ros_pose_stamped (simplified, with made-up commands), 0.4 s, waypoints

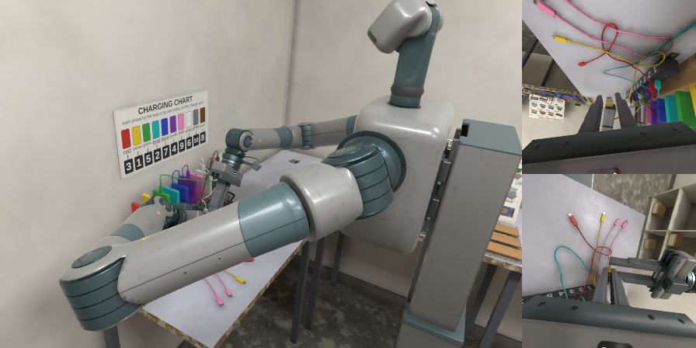R 532 47 151, 0 56 -83, 0 83 56, 7. L 525 70 132, 0 -82 -57, 95 17 -25, 30. Base. Camera -48 805 733, 44 -80 -41, -86 -50 6
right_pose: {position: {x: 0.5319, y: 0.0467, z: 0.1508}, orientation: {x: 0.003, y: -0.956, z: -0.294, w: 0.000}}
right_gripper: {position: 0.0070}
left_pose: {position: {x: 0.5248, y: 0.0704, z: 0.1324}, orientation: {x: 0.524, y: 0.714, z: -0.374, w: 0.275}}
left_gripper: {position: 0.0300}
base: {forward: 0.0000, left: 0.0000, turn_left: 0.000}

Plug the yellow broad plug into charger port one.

right_pose: {position: {x: 0.5468, y: 0.0493, z: 0.1459}, orientation: {x: 0.003, y: -0.966, z: -0.258, w: -0.031}}
right_gripper: {position: 0.0000}
left_pose: {position: {x: 0.4997, y: 0.1200, z: 0.1357}, orientation: {x: 0.496, y: 0.774, z: -0.331, w: 0.216}}
base: {forward: 0.0000, left: -0.0001, turn_left: 0.000}
